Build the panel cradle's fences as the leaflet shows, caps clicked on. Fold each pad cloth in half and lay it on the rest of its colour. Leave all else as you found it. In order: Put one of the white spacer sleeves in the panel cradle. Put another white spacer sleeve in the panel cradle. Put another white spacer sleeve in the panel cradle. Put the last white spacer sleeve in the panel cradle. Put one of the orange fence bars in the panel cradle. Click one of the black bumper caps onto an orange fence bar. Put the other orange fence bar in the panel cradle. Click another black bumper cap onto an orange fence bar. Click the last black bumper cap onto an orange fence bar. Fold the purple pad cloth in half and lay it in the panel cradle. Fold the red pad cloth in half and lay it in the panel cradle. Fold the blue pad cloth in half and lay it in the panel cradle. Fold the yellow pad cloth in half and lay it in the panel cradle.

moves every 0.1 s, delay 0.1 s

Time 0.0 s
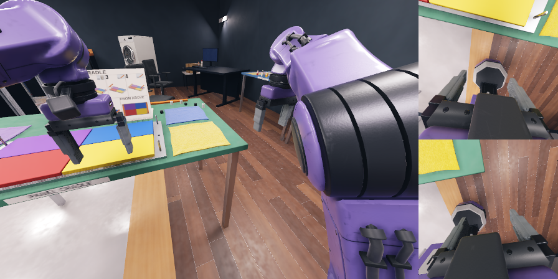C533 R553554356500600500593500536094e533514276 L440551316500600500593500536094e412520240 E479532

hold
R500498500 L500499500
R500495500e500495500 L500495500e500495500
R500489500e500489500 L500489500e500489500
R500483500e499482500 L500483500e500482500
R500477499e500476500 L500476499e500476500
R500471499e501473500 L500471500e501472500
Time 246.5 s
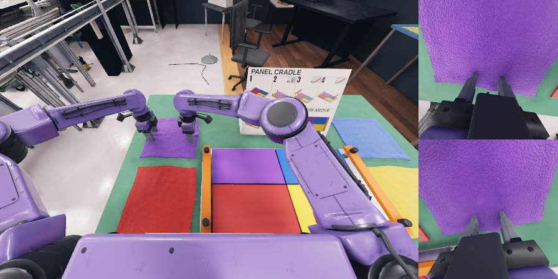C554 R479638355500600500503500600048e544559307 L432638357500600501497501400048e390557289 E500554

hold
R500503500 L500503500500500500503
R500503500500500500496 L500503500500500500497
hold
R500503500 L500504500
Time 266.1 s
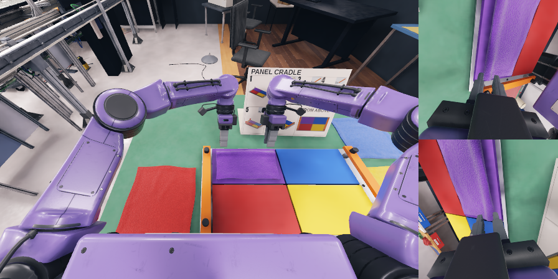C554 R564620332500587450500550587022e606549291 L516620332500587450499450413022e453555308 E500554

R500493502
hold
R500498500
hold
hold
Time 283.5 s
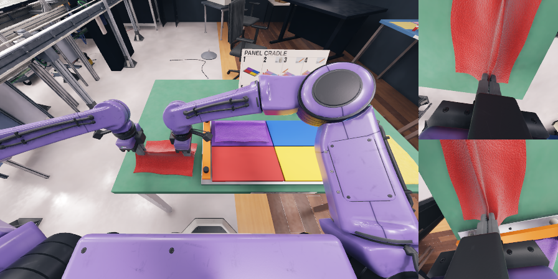C554 R479625324500600500503500600005e554538302 L432624326500600501497501400006e375553266 E500554

R502460500e506484491 L501460500
R504460499e507483491 L502459499
R507458498e510482490 L506458498
R510457497e513481489 L510456497
R515457495e517481487 L515457495
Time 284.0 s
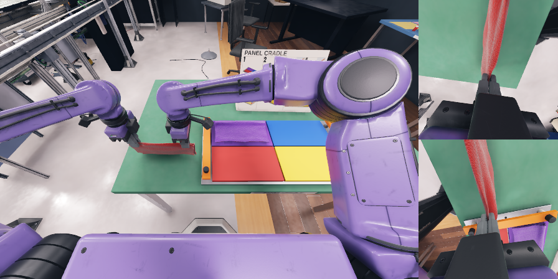C554 R480609324500600500503500600005e557532298 L432609325500600501497501400006e376549263 E500554

R519458494e520482487 L519459494
R521464493 L521465493
R523471493 L523472493
R524480493 L524481493499500500500
R525488493 L525489492
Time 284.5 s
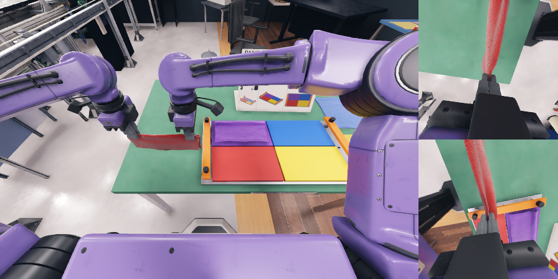C554 R486594322500600500503500600005e564525294 L439594323500600501497501400006e379540264 E500554

R527493492 L527493491e512488509
R530496491 L529496490
R533497490 L532497489
R535497489 L535497489500499500500
R537497489e536500489 L537497488
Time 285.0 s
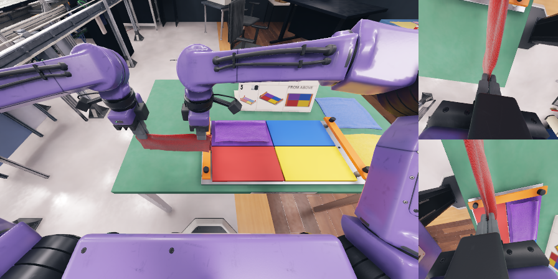C554 R497590319500600500503500600005e575522290 L449590320500600500497500400006e385534267 E500554

R539497489 L539497487
R541498488500499499500 L541498487
R543498488 L542498487
R543498487 L543499486e527483514
R544498487499499500500 L544499485500499499500e528484514
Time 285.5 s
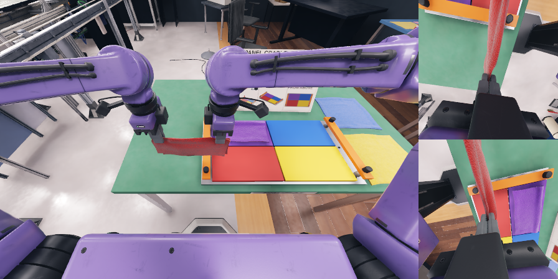C554 R512589315500600500502500600005e589522284 L464589315499600500498500400006e393527271 E500554

R543498487 L544499485e530485514
R544499487 L543499486e531485513
R543499487500499499500 L543499486500499500500e533486512
R542499487 L542500487
R540500487 L541500487
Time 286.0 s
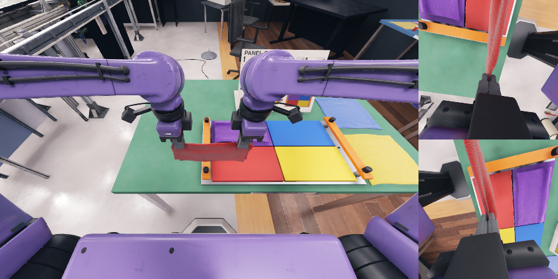C554 R528589310499600500501501600005e605526276 L481589310500600500499500400006e405521276 E500554

R539501488 L539501487
R538502488e532522477 L538502488
R537505489 L537505488
R537508489 L537509489
R537512489 L537512489
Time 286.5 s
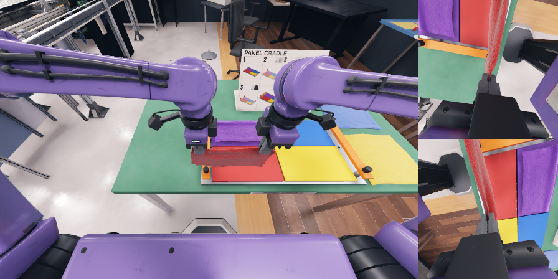C554 R543589305500600500501500600005e618533266 L496590305499600500500500400006e418516280 E500554

R536515489 L536515489e533500511
R535517489 L535517489
R531517489 L532517490
R527515491 L527516492
R521512493 L522512494
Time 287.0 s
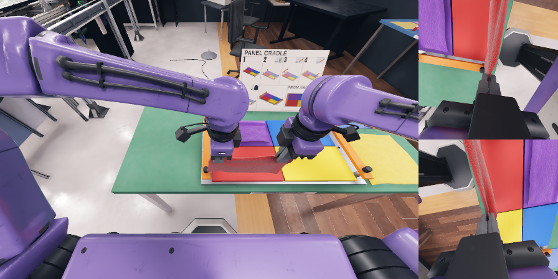C554 R557595301500600500501500600005e628546257 L509595301499600500500500400006e431516284 E500554

R516509495 L516510495
R510506497 L510506497
R505503498
hold
hold
